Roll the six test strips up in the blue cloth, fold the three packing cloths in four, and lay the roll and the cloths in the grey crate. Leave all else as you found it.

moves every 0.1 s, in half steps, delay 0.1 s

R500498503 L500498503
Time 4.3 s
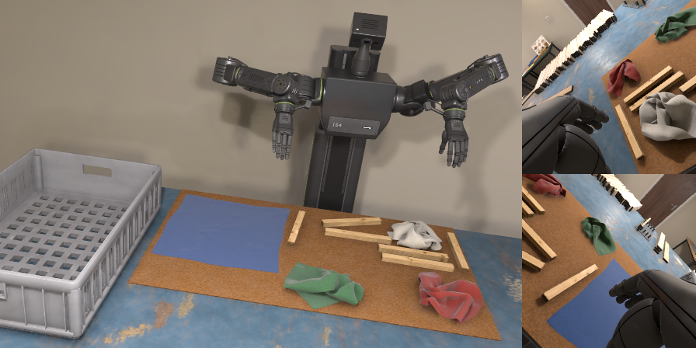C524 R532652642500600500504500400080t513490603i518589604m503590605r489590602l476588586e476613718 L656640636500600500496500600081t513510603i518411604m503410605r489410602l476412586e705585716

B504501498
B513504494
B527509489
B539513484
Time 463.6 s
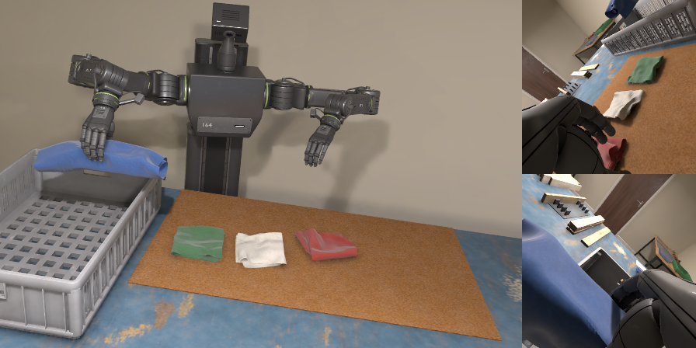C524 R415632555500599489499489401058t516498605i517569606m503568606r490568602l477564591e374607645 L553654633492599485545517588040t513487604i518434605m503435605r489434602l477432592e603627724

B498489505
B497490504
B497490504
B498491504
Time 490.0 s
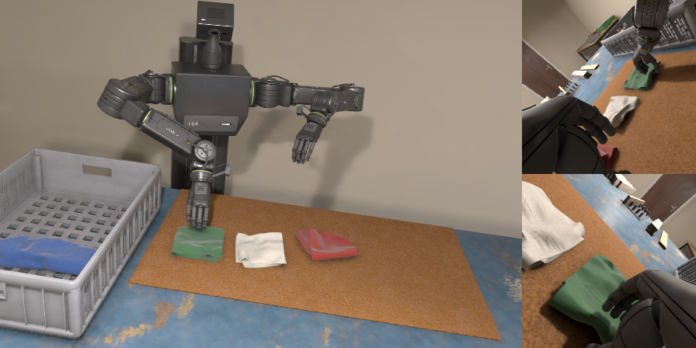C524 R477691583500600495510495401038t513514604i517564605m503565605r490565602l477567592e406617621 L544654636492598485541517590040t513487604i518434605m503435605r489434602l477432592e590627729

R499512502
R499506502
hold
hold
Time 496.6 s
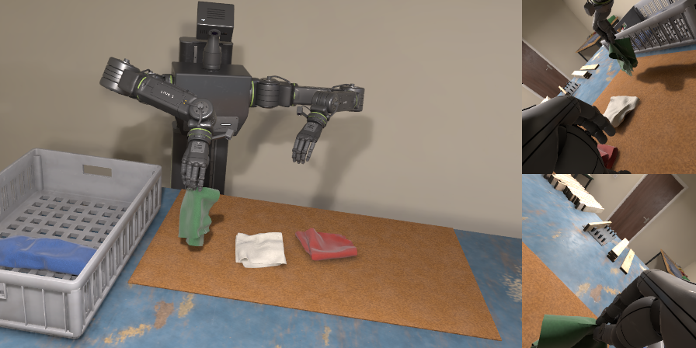C524 R475651561500598483503483402000t513532605i516542605m502539606r490539602l477540592e406602625 L544654636492598485541517590040t513487604i518434605m503435605r489434602l477432592e590628729

hold
hold
hold
hold
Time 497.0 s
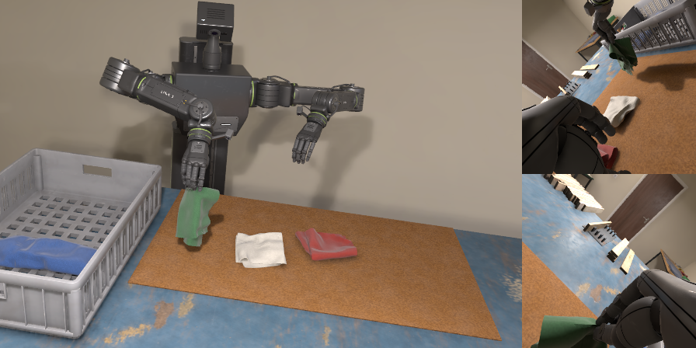C524 R475651561500598483503483402000t513532605i516542605m502539606r490539602l477540592e406602625 L544654636492598485541517590040t513487604i518434605m503435605r489434602l477432592e590628729

hold
hold
hold
hold
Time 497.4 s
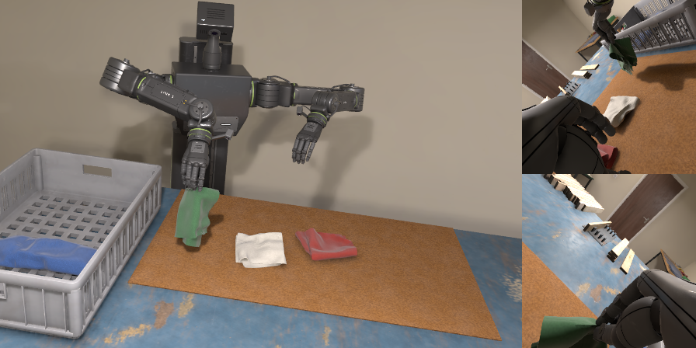C524 R475652561500598483503483402000t513532605i516542605m502539606r490539602l477540592e406602625 L544654636492598485541517590040t513487604i518434605m503435605r489434602l477432592e590628729

hold
hold
hold
hold
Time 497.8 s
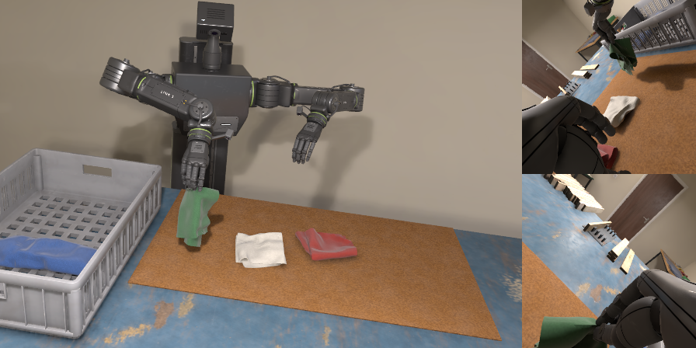C524 R475652561500598483503483402000t513532605i516542605m502539606r490539602l477540592e406602625 L544654636492598485541517590040t513487604i518434605m503435605r489434602l477432592e590628729

hold
hold
hold
hold
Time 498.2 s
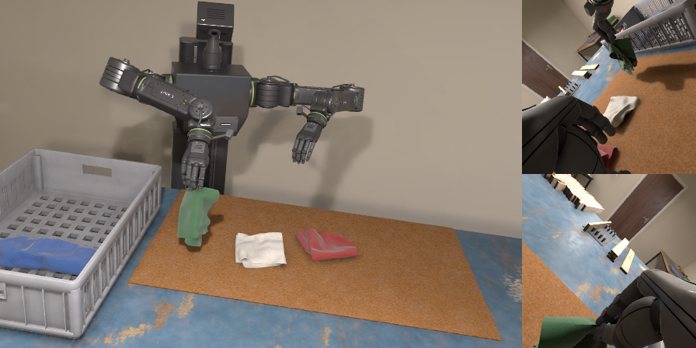C524 R475652561500598483503483402000t513532605i516542605m502539606r490539602l477540592e406602625 L544654636492598485541517590040t513487604i518434605m503435605r489434602l477432592e590628729

hold
hold
hold
hold
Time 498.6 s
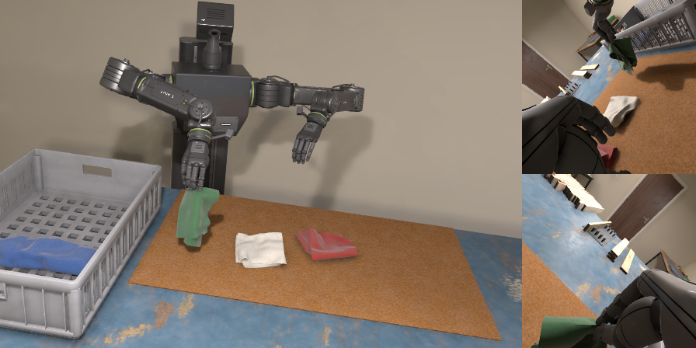C524 R475652561500598483503483402000t513532605i516542605m502539606r490539602l477540592e406602625 L544654636492598485541517590040t513487604i518434605m503435605r489434602l477432592e590628729

hold
hold
hold
hold
hold
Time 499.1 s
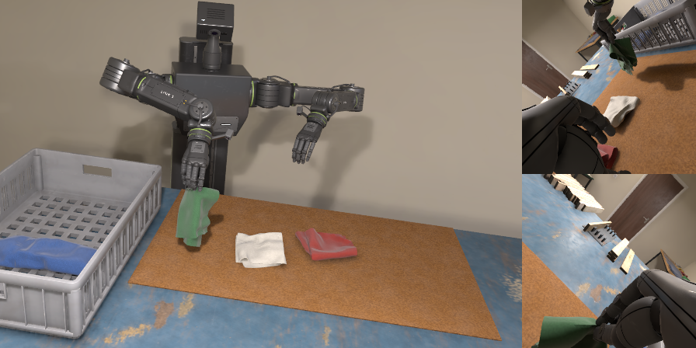C524 R475652561500598483503483402000t513532605i516542605m502539606r490539602l477540592e406602625 L544654636492598485541517590040t513487604i518434605m503435605r489434602l477432592e590628729

hold
hold
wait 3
R496486502
R492470504498500499500
